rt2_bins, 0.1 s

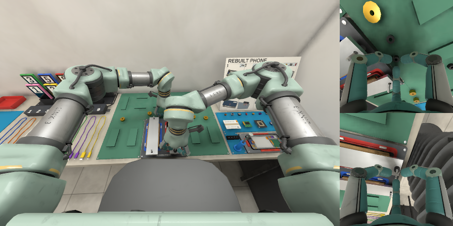R 317 -25 58, 0 0 -100, -96 27 0, 22, tips 0 -19 132, 16 10 133, -17 9 132. L 549 28 15, 0 1 -100, 100 3 0, 23, tips 0 19 132, 17 -9 133, -17 -10 132. Base. Head 0 48. Camera 105 0 521, 67 0 -75, 0 -100 0

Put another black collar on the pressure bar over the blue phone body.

0 141 120 132 128 128 117 215 128 128 128 128 128 128 128 128 128 128 128 126 128 128 128 214 128 128 128 128 128 128 128 128 128 128 128 128 128 128
